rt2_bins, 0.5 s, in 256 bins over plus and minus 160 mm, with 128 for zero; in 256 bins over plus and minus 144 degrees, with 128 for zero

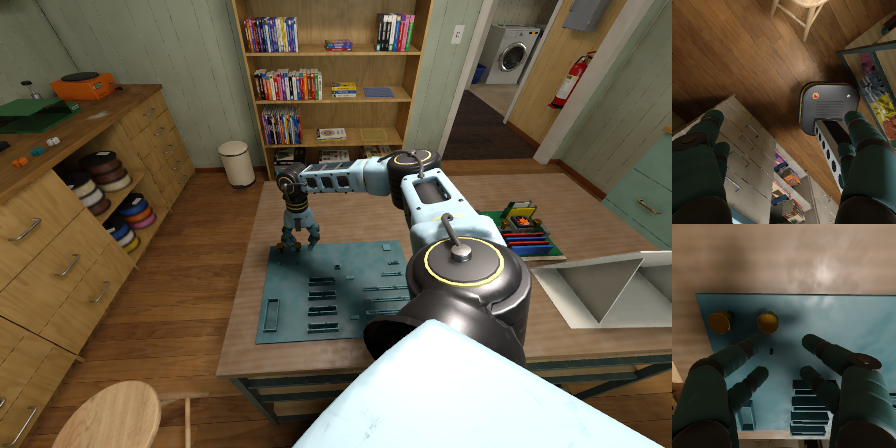R 485 -432 76, -5 6 -100, -77 -64 0, 34, tips 19 -25 131, 19 25 131, -19 24 131, -19 -24 131. L 301 359 229, 0 0 -100, 0 -100 0, 112, tips 19 66 131, 19 -66 131, -19 -66 131, -19 66 131. Base. Head -55 44. Camera 103 -65 660, 41 -59 -70, -82 -58 0

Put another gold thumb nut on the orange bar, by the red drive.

0 127 127 128 128 128 128 179 128 128 128 128 128 128 128 128 128 128 128 128 127 127 129 128 128 128 0 128 128 128 128 128 128 128 128 128 128 128 128 152 145 127 128 128
